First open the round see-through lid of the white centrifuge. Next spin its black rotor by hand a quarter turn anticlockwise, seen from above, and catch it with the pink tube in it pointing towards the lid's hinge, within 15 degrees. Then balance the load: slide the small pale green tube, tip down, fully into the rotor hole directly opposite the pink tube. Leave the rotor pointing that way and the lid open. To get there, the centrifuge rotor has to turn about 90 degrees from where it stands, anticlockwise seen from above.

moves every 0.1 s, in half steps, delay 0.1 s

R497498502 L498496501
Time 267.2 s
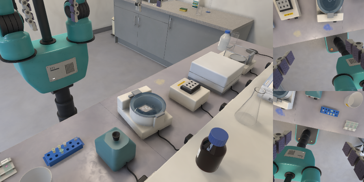C537 R436551399500600500427500432116e355487470 L511554470500600500427500432116e423488531

R497502502 L497502502
R497514502e503518498 L497514502e503518498
R498530501e503536498 L497532502e503536498
R498550501e503552498 L498550501e503552498
R498564501e503558498 L498564501e503558498
R498566501e503558498 L498566501e503558498
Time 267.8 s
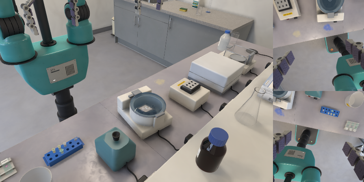C537 R436555399500600500427500432116e356491470 L511559470500600500427500432116e423492531

R498560501e503558498 L497560502e503558498
R497556502e503558498 L497554502e503558498
R497554502e503558498 L497554502e503558498
R497554502e503558498 L498552501e503558498
R498550501e503558498 L498550501e503558498
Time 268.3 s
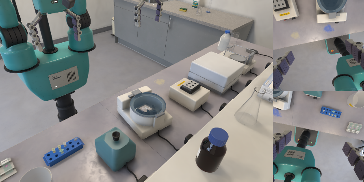C537 R436568399500600500427500432116e356503470 L511571470500600500427500432116e423503531

R498540501e503558498 L498540501e503558498
R498524501e503542498 Le503542498
L497510502
hold
hold
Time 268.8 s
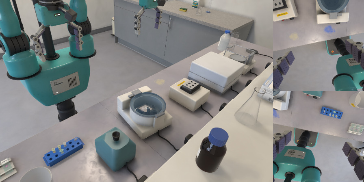C537 R436575399500600500427500432116e356512470 L512579470500600500427500432116e423513531

hold
hold
hold
R491522494498500497493 L490520495494502494494
R486546485494500494481 L479546490488504489485
R478580474490502492500 L467580483479506483500
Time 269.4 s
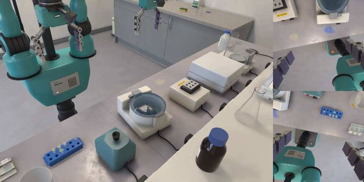C537 R436577398500600500427500432116e355512470 L511580469501600499427500432116e422513531

R473604465488502489469 L458602480473508477476
R468620459487502487500 L453618476468510473500
R467628457487502487488 L451624472465510473490
R467628457485502488500 L449626474465510473500
R467630457484502487486 L452626474465510473489
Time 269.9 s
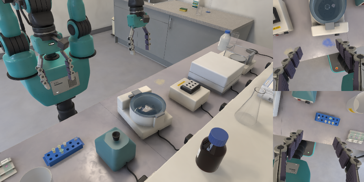C537 R430599391508599492426500432072e353512471 L503602465516597479423499436081e412512538

R469628456484502487500 L452626474465510473500
R467628457484502487485 L454626473466510474492
R467628457485502488500 L463622469471508478500
R468630459485504488486 L477618465476508482500
R471630459485502488500 L495600463
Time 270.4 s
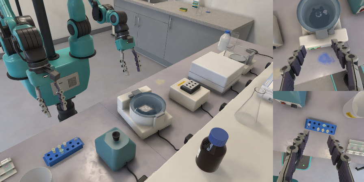C537 R425625382517597482425500433044e357513466 L495628459530585457419500442064e412512538

R476632463488502489496 L507578467
R483632470490502492500 L507548478
R490630481 L503522491500500500497
R494612487
R498588494
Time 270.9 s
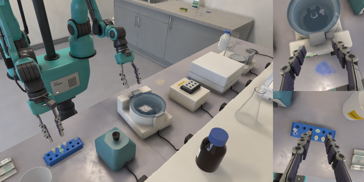C537 R421652375523594474424500434033e368519447 L496640453533582453418500443062e429514524

R499554498
hold
hold
hold
hold
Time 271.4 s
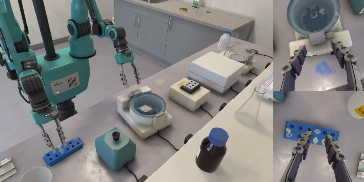C537 R421662374522594474424500435033e375525437 L496641453533582453418500443061e429514524

hold
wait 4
R499494503 L499494503
hold
hold
hold
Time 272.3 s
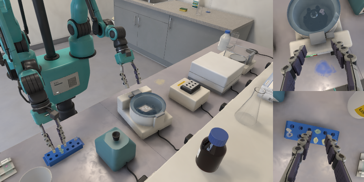C537 R421661375522594474424500435033e375525438 L496640453533582453418500443061e429514524

R498496501
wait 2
R503506498499500498497 L502508496
R507514496 L508520487500500500497
R509522492 L514530481
R511524491 L516532480
R511524491 L510522486
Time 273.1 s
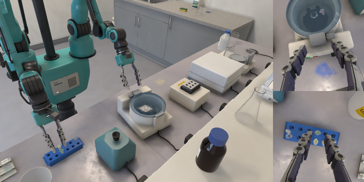C537 R422663374523594474424500435030e376527436 L497643452533582453418500443060e432515521

R510522493
R507514496500498500500 L500502500
hold
R500502500
R498498501500500500479 L499498503499500498472
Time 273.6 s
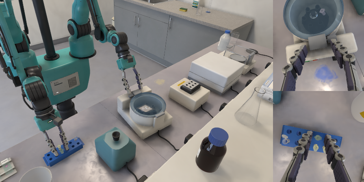C537 R424667372523594474425500434030e379530432 L499646450533582453418500443058e436517517

R498498501
L498496501
L498496501
hold
hold
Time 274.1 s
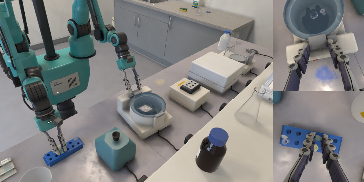C537 R424668372523594474425500434014e379530432 L499646450533582453418500443043e436517517

R498494501
R498480501 L498490501
R498464501 L500482500
R498448501 L500470500
R499438503 L502454499
R497436502 L504434495
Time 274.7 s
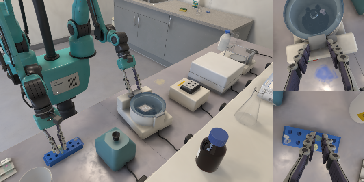C537 R424664372523594474425500434014e377528435 L499646450532582454418500443043e435517518

R498442504 L508424490
R498458501 L515406478
L522388469
L531380456
L539382443496500498500
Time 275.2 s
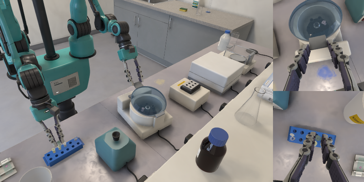C537 R424654372523594474425500434014e372522442 L500630447532583454418500443044e424513528

L547388433
L553396424
L559408416
L566418407
L568432400
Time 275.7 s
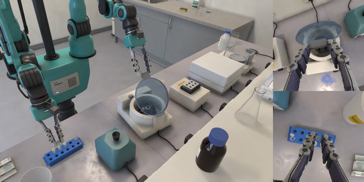C537 R424654372523594474425500434014e372522442 L509609435532583454418500443044e421513530

L574444394
L575460391
L576474390
L570486399
L562496412
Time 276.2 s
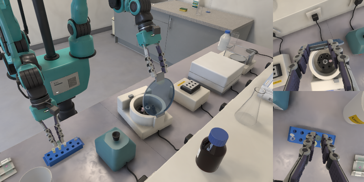C537 R424654372523594474425500434014e372522442 L523598415533582454418500443044e432516518

L545502434
R499496503 L531504456497502499518
L515502476
L507500488
hold
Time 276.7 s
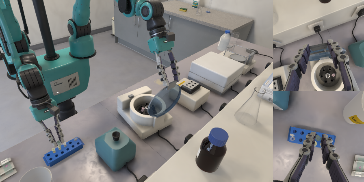C537 R424654372523594474425500434014e372522442 L532599402532582453418500443043e441521508

hold
hold
hold
hold
L483494525
L466494551502502499497
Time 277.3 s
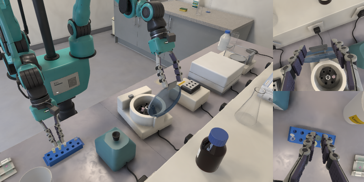C537 R424654372523594474425500434014e372522442 L532599401532582452417500444062e441522507

L454504568507512500500
L451520571514526500494
L459534558523536502500
L470544541525542502496
L478546531527544501500
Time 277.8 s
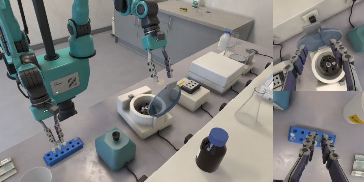C537 R424654372523594474425500434014e372522442 L525602412527585455411504455053e436518514

L481548526527544501497
L483546525527546501500
L482546524527546501497
L482546524527546501500
L484546523527544501496
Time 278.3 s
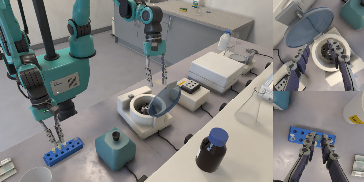C537 R424654372523594474425500434014e372522442 L521612417514593465401509485046e440520511

L484546523527544501500
L484546523527544501497
L485548524527544501500
L485548524527544501495
L485550524527546501500
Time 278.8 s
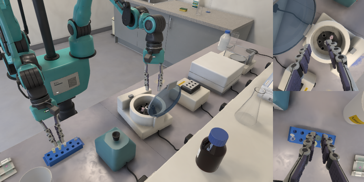C537 R424654372523594474425500434014e372522442 L518622421505598480402508517036e445524506

L485554524527546501497
L485566524527544501500
L485578522524540501500
L489582517517528501500
L494576509510516501500
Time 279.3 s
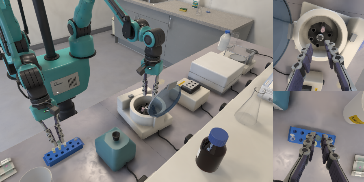C537 R424654372523594474425500434014e372522442 L516635425501600497411502546030e449529499

L497552507
L498528504501502502497
hold
hold
hold
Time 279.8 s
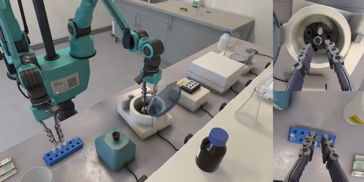C537 R424654372523594474425500434014e372522442 L515644426500600500414500550028e452533495

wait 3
L500514500
L501532497502500499500
L501542497
L502540499
hold
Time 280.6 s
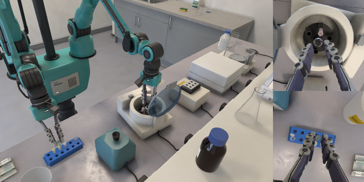C537 R424654372523594474425500434014e372522442 L515648426500600500414500550027e454535493

L499512503
hold
L498498501500500500482
hold
L498496501
